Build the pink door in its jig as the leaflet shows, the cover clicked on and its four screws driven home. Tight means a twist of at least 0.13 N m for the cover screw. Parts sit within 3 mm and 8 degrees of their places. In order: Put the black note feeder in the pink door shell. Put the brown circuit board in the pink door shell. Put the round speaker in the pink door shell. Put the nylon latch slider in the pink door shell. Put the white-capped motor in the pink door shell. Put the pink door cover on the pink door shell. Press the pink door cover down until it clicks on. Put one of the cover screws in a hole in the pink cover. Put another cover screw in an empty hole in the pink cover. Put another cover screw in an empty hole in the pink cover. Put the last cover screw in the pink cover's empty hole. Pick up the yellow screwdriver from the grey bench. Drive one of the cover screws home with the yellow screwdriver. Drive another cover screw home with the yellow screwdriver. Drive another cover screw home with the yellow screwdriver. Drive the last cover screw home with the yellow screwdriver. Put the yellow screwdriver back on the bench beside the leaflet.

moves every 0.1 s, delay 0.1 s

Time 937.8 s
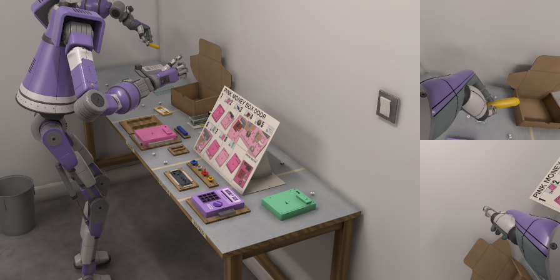C526 R461700841515493599598489485000t565596580i523580605m505584611r487578606e390703736 L429710953536580453437484424000t515464624i516444626m507454563r490456555e321662961

B511474439
B511472433
B512469427
B512468424
B513466420
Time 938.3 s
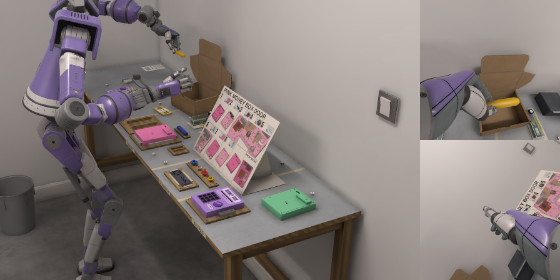C526 R469700800539493592591489461000t565596580i523580605m505584611r487578606e374703717 L466710917523581445420484442000t516464624i516444626m507454563r490456555e363662951

B513466419
R500500499500500500500 B513468424
B512470429
B511472433
B509476442
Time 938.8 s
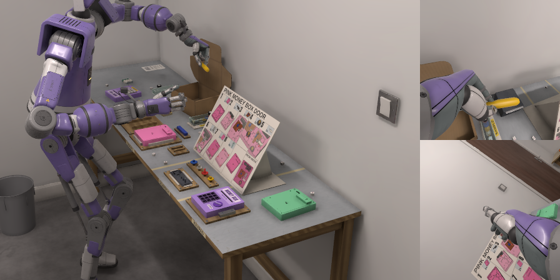C526 R465700754563493578577489437000t565596580i523580605m505584611r487578606e351702700 L495710867507581441407484467000t516464624i516444626m507454563r490456556e406663929

B508480452
B507484460
B505488471
B503494485
hold
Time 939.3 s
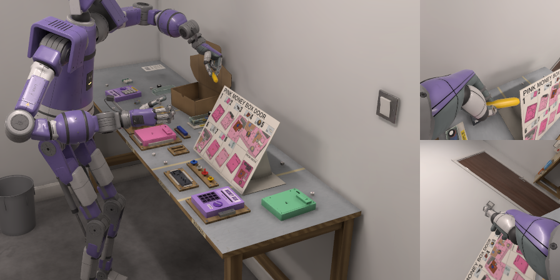C526 R459701734572493569568489428000t565596580i523580605m505584611r487578606e340703695 L503710842499581441404484479000t516464624i516444626m507454563r490456556e422663916

hold
hold
hold
Lt506475489
hold
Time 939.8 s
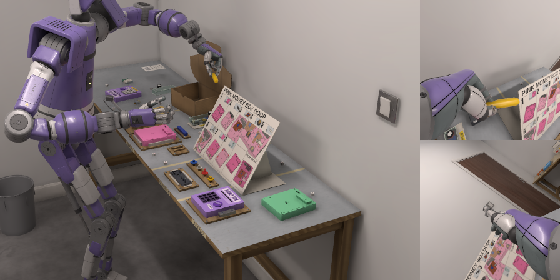C526 R459700734572493569568489427000t565596580i523580605m505584611r487578606e339703695 L503709842499581441404484479000t516464624i516444626m507454563r490456555e423662915

hold
hold
R500506500e500503500 L500506500e501504500
R500514500500500501500e500509500 L500514500500500501500t502475490e502509500
R500521500501500502500e500516499 L499522500500500502500e504512501
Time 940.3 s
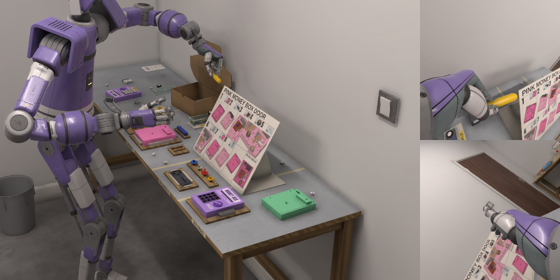C526 R459704734572494569568490427000t565596580i523580605m505584611r487578606e339704696 L503713842499581441404483479000t519464624i516444626m507454563r490456555e423664915

R500524500e500521499 L500525500e504513501
R499528500e500525502 L500527500500500500500t501475489e504514501
R500524500e500524502 L500523500e503511501
R500521500e500521500 L500520500e503509501
R500518500e500520499 L500518500e502508500
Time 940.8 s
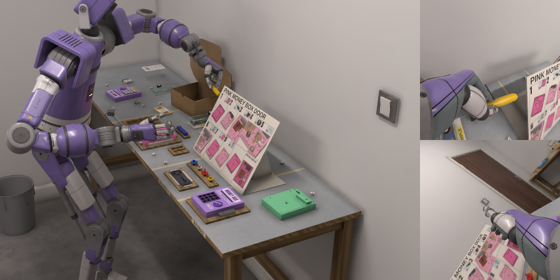C526 R459716734572494569568491427000t565596580i523580605m505584611r487578606e339714696 L503725842498581441404482479000t519464624i516444626m507454563r490456555e425670915

R500518500e500520499 L500519500t500476490e502508500
R500518500e500520499 L500519500e502508500
R500519500499500499500e500520500 L500518500e502508499
R500519500e500520500 L500518500e502509499
R500517500e500520500 L500517499499500499500e501509499
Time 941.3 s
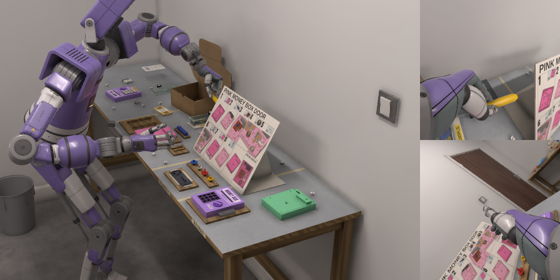C526 R459727734572494569568490427000t565596580i523580605m505584611r487578606e339727696 L503736842498581441404482479000t518464624i516444626m507454563r490456556e426676915

R500518500e500521500 L500518500e501510499
R500516500500500499500e500520500 L501515500500500499500e501509499
R500512500e501518498 L500512500e501506498
hold
hold
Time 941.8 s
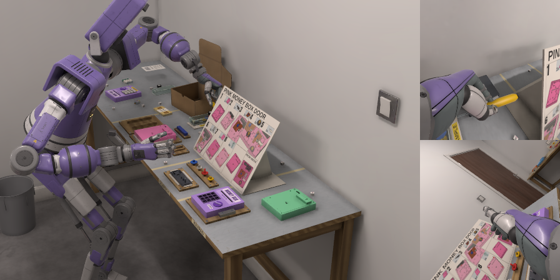C526 R459734734572493569568489427000t565596580i523580605m505584611r487578606e339736695 L503743842499581441404483479000t518464624i516444626m507454563r490456556e427680914

L501499501500500499500t499476489i506530484
hold
hold
L511502499
L524504499
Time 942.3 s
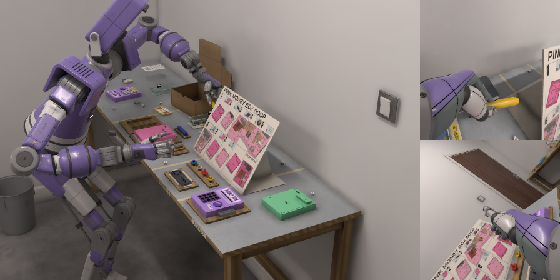C526 R459734734572493569568489428000t565596580i523580605m505584611r487578606e339736695 L504743842500581441404484479000t515465624i516444626m507455563r490456555e426679914

R501501500 L535506499499499500500
L540506498t504475490i506529485
L540506492
L537507485
L533508479
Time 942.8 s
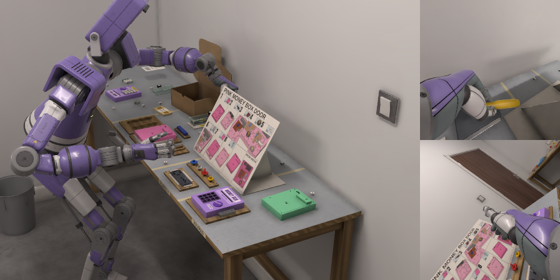C526 R459734734572493569568489428000t565596580i523580605m505584611r487578606e339736695 L522746840500580440404483478000t514465624i516445626m507455563r490456555e436711909

L530508475
L527508472
L523508473
L520510474
L518512476
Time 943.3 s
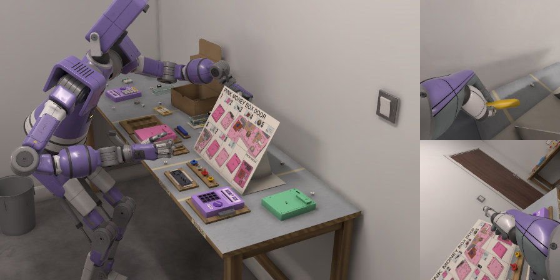C526 R459734734572493569568489427000t565596580i523580605m505584611r487578606e339736695 L538751825500580440404483478000t514465624i516445626m507455563r490456555e452726889

L515515476
L512518479500499498500t505474489e508508482
L509522481500498496500
L507523484500497493500
L505523487499497493500
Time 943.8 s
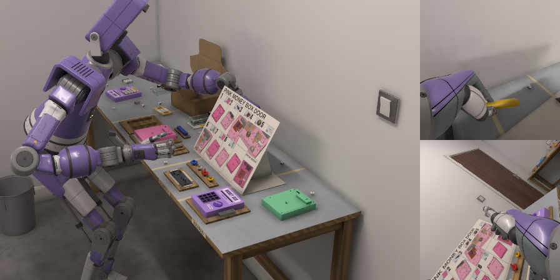C526 R459734734572493569568489428000t565596580i523580605m505584611r487578606e339736695 L544761814505580440404489476000t515465624i516445626m507455563r490456555e456732879

L505522489499497493500
L506518490500498495500
L506516491500498497500
L506514492
L505514492
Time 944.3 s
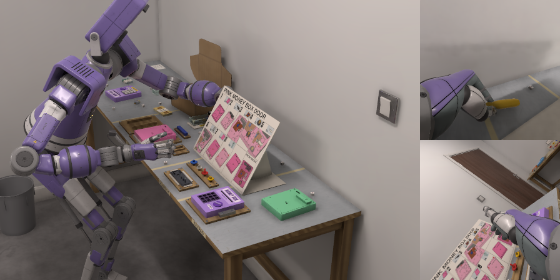C526 R459734734572493569568489428000t565596580i523580605m505584611r487578606e339736695 L548770809513579440404496473000t515465624i516445626m507455563r490456555e455738873

L506513492
L505511493
L503507495
hold
hold
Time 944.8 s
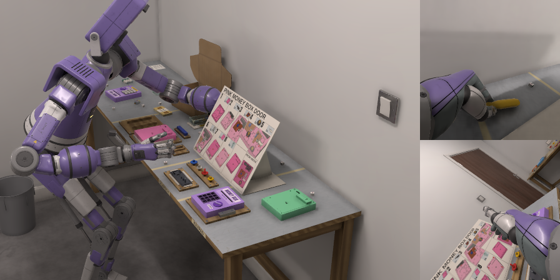C526 R459734734572493569568489428000t565596580i523580605m505584611r487578606e339736695 L549775806513579440404496473000t515465624i516445626m507455563r490456555e456739869

hold
L500501501
L501503501500498500500
L501504500500496500500t506474489i506528485
L500504499500496500500
L500504500
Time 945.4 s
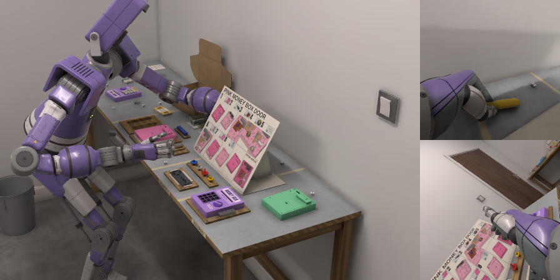C526 R459734734572493569568489428000t565596580i523580605m505584611r487578606e339736695 L550776806516579441405496469000t515465624i516445625m507455563r490456555e455740868

L500504501500499500500
L500503501
L500503500
L500500500
hold
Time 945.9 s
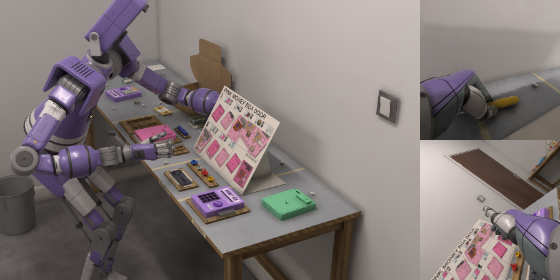C526 R459734734572493569568489428000t565596580i523580605m505584611r487578606e339736695 L550777806517579441405496468001t517465624i516445625m507455563r490456555e455741868

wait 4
Lt501485495i503516493
Lt500499500i500502500
Lt500501500i500499500
Lt500501500i500499500
Lt501501499i500498499
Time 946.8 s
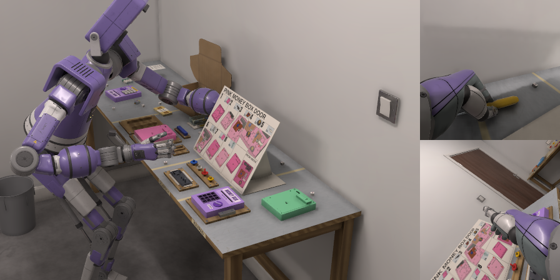C526 R459734734572493569568489428000t565596580i523580605m505584611r487578606e339736695 L550777806516579441405496468004t516467624i516444626m507455563r490456555e455741868

Lt501502500i500497500
Lt500507500i499490500m500500502r500502503
Lt499509500i499486500m500502506r500503506
Lt498505500i498486499m500503506r500503507
Li499489499m500500505r500501506
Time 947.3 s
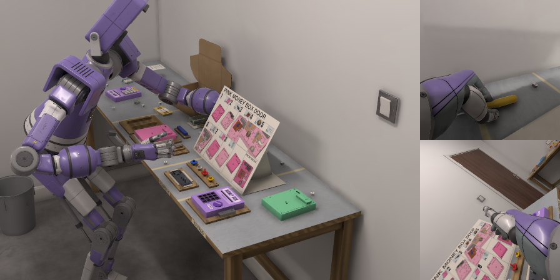C526 R459734734572493569568489428000t565596580i523580605m505584611r487578606e339736695 L550777806516579441405496468016t516475624i516433625m507456567r490459560e455741868

Li499493500m499500506r500500504
Lr500500503
Li500498501
Li500500501
Li500501501m500500501
Li499502501
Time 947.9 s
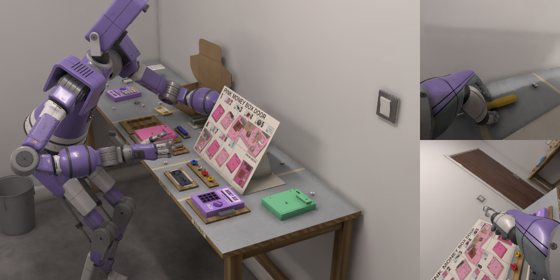C526 R459734734572493569568489428000t565596580i523580605m505584611r487578606e339736695 L550777806517579441405496468019t515476624i515427626m506457574r490460566e455741868

Li499503500
Li499503500
L499499501500501501500i500504500
L496493504500504501500i500504500
L494486508500505500500i500504500
L491483513i500502500
L488483516i500501500
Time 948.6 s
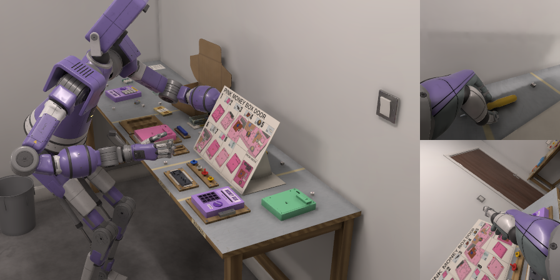C526 R459734734572493569568489428000t565596580i523580605m505584611r487578606e339736695 L549774808514579441404496472017t515476624i515431626m506457574r490460566e455739871

L487483519
L487482522
L487480524
L486479526
L484477526
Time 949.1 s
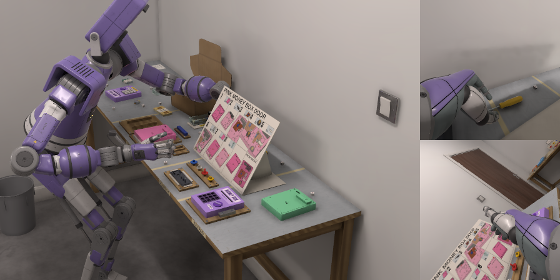C526 R459734734572493569568489428000t565596580i523580605m505584611r487578606e339736695 L541763820514579440404496472017t515476624i515431626m506457574r490460566e448733886

L480476526
L476475526e482474534
L473475527
L469477527
L469480523
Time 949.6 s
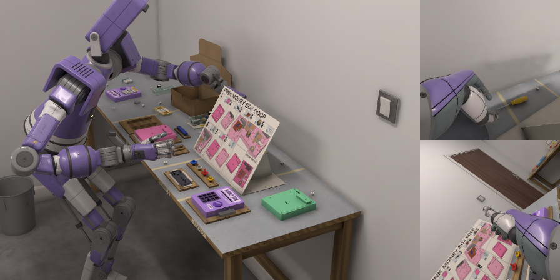C526 R459734734572493569568489428000t565596580i523580605m505584611r487578606e339736695 L529750834514579441404496472017t515476624i515431626m506457574r490460566e437719904

L472483518
L476485516
L477486514500501500500e487413515
L476486513e490402504
Re501499499 L474485515500501501500e485416497
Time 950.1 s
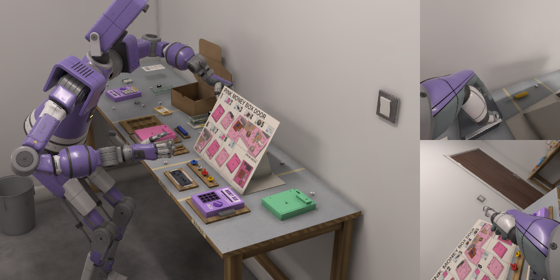C526 R459734734572493569568489428000t565596580i523580605m505584611r487578606e339737696 L515742843514579441404497473017t515476624i515431626m506457574r490460566e429682914

L476487516e480446496
L481489514e482466496
L488494509e488481497
Le496492498
hold
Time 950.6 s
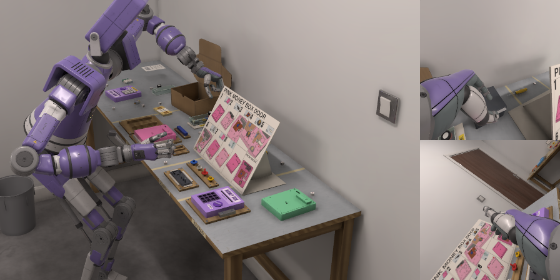C526 R459734734572493569568489428000t565596580i523580605m505584611r487578606e339736695 L505736849513579440404496473017t515476624i515431626m506457574r490460566e421666913

hold
hold
hold
hold
hold
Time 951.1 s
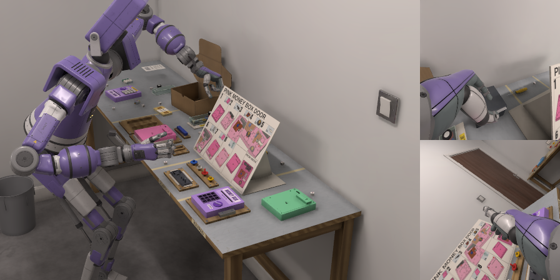C526 R459734734572493569568489428000t565596580i523580605m505584611r487578606e339736695 L505736849513579440404496473017t515476624i515431626m506457574r490460566e421665912

hold
hold
hold
hold
hold
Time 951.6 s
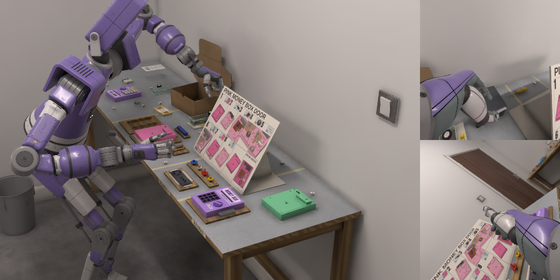C526 R459734734572493569568489428000t565596580i523580605m505584611r487578606e339736695 L505736849513579440404496473017t515476624i515431626m506457574r490460566e421665912

done
